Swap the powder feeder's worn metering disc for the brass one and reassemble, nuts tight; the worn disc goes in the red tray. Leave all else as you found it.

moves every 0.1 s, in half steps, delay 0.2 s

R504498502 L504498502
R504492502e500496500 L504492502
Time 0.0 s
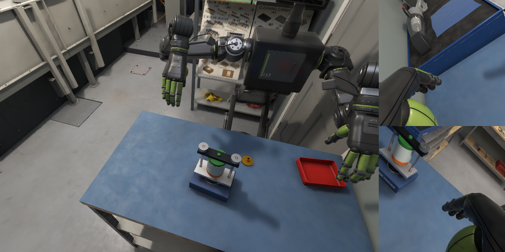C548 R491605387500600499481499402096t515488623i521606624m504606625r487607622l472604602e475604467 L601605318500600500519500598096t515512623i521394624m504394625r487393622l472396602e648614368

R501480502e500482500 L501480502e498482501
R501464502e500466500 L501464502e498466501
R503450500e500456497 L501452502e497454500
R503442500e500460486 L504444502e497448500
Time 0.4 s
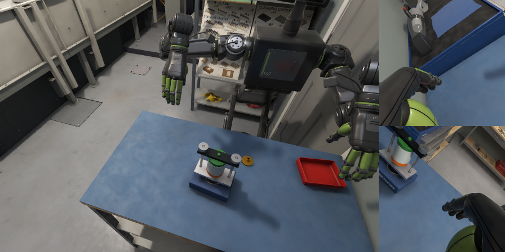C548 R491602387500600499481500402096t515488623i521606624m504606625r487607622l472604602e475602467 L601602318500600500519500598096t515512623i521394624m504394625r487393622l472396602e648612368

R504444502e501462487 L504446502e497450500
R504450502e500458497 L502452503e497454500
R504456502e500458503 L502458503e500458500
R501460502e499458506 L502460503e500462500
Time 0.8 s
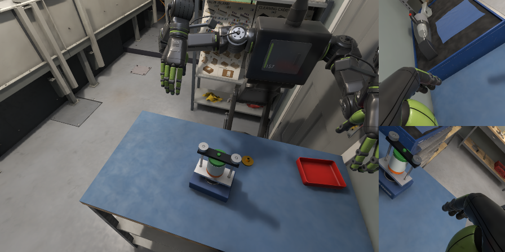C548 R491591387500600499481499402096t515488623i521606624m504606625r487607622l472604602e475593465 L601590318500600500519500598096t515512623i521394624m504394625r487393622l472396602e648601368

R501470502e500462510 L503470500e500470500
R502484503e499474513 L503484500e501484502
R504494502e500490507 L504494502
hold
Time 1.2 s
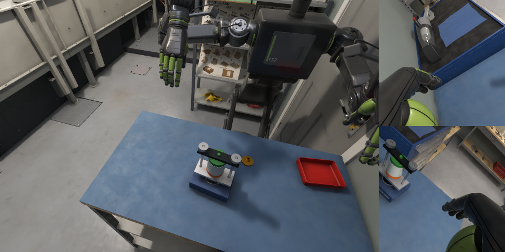C548 R491584387500600499481499402096t515488623i521606624m504606625r487607622l472604602e475584466 L601583318500600500519500598096t515512623i521394624m504394625r487393622l472396602e648593368

hold
hold
hold
Rr500499500
Ri501500500m501500500r500482501l500495503
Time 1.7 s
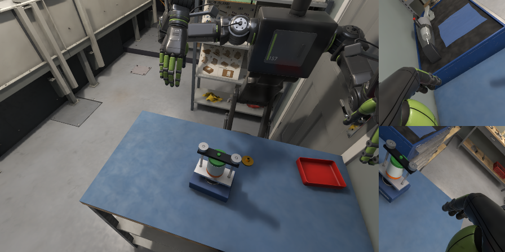C548 R491584387500600499481499402096t515488623i521606624m504606625r487607622l472604602e475582467 L601583318500600500519500598096t515512623i521394624m504394625r487393622l472396602e648592368

Ri502500500r501452490l503467506
Rm502500500r502437461l507440489
Ri502500500r502454449l507441460
Rr502480458l502468454
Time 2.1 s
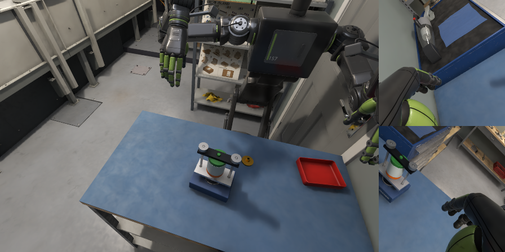C548 R491584387500600499481499402096t515488623i522605624m505606625r488573619l474585609e475582467 L601583318500600500519500598096t515512623i521394624m504394625r487393622l472396602e648592368

Rr501497482l501493468
Rl501501491
Rr500500495l501501496
Rr500501496 Lr500501500
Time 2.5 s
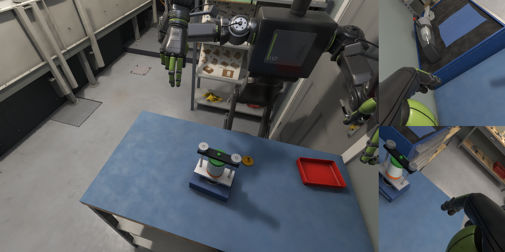C548 R491584387500600499481499402096t515488623i524605624m506606625r490540570l478539563e475582467 L601583318500600500519500598096t515512623i521394624m504394625r487393622l472396602e648592368

Rr500500498l500500498 Li501500500m501500500r500518501l500505503
Rr500500499l500500499 Li502500500r501547490l503533507
Lm502500500r502563461l507560489
Li502500500r502546449l507559461
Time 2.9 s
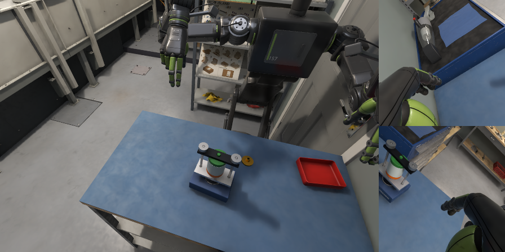C548 R491584387500600499481499402096t515488623i524605624m506606625r490540567l479539560e475582467 L601583318500600500519500598096t515512623i522395624m504394625r487403622l472398604e648592368

Lr502520456l502532454
Lr501503479l501507469
Ll501499491
L504496502r500500498l501500498
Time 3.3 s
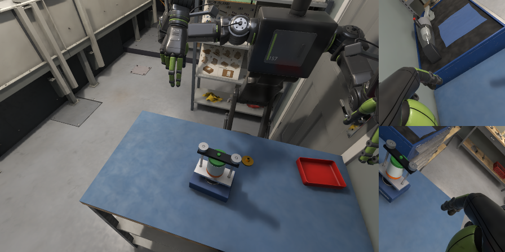C548 R491584387500600499481499402096t515488623i524605624m506606625r490540566l479539560e475582467 L601583318500600500519500598096t515512623i524395624m506394625r490459571l478462567e648592368

L504476502r500500498l501500498e504476495
L503450500e509450491
L501424502r500500499l500500498e507422490
L502410503l500500498e508406494
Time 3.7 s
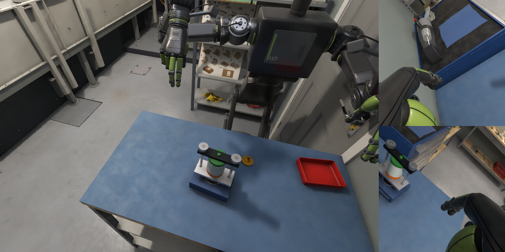C548 R491584387500600499481499402096t515488623i524605624m506606625r490540566l479539560e475582467 L601580318500600500519500598096t515512623i524395624m506394625r490460566l479461562e649590367

L502402503e514394500
L504400502e516392508
L504402502e510390517
L503498500
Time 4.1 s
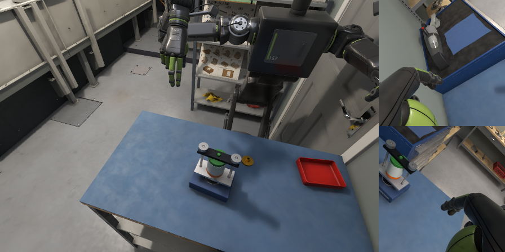C548 R491584387500600499481499402096t515488623i524605624m506606625r490540566l479539560e475582468 L601562318500600500519500598096t515512623i524395624m506394625r490460566l479461560e651571366

hold
hold
L502498503
hold
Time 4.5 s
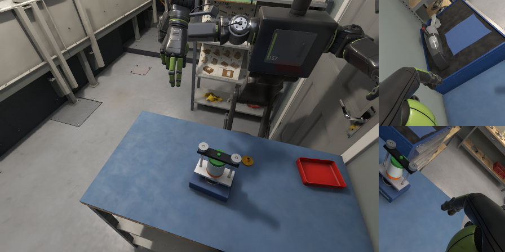C548 R492584387500600499481499402096t515488623i524605624m506606625r490540566l479539560e475582467 L601562318500600500519500598096t515512623i524395624m506394625r490460566l479461560e651570366

B500498499
B501493495
B503486490
B505477484
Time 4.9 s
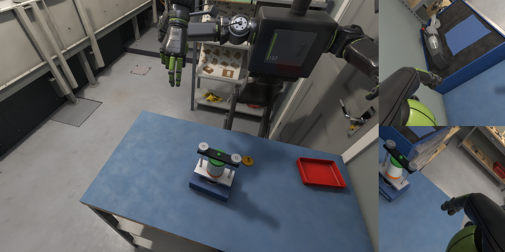C548 R491584387500600499481499402096t515488623i524605624m506606625r490540566l479539560e475582468 L600562318500600500519500598096t515512623i524395624m506394625r490460566l479461560e651570366

B507469479
B508463474
B508457470
B509452467
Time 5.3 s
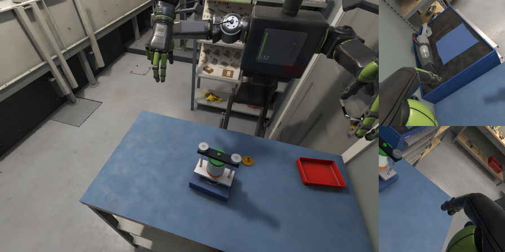C548 R476584393500600499475499403096t515488623i524605624m506606625r490540566l479539560e466582474 L582562318500600500524500597096t515512623i524395624m506394625r490460566l479461560e637570364

B510448464
B510445462
B510444461
B510444461
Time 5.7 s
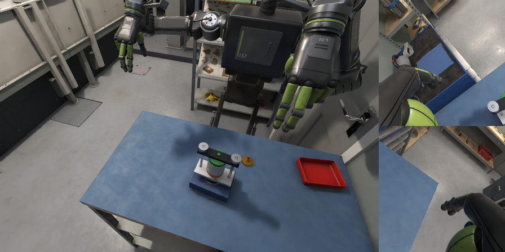C548 R447584409500600499465499406096t515488623i524605624m506606625r490540566l479539560e447582489 L544562323500600500534500594096t515512623i524395624m506394625r490460566l479461560e606570363

B510444462
B510446464
B509450466
B509455468
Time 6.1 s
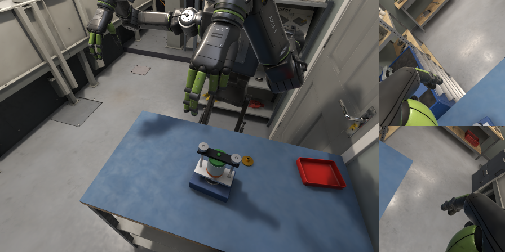C548 R413584432500600499453499412096t515488623i524605624m506606625r490540566l479539560e421582514 L497562334500600500546500589096t515512623i524395624m506394625r490460566l479461560e560570366

B508461472
B506468477
B505475483
B504482488
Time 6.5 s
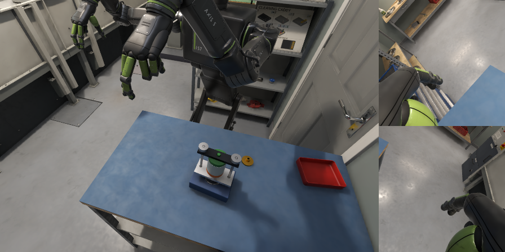C548 R394584448500600499446499416096t515488623i524605624m506606625r490540566l479539560e410582527 L471562344500600500553500585096t515512623i524395624m506394625r490460566l479461560e539570370

B502490493
hold
hold
hold
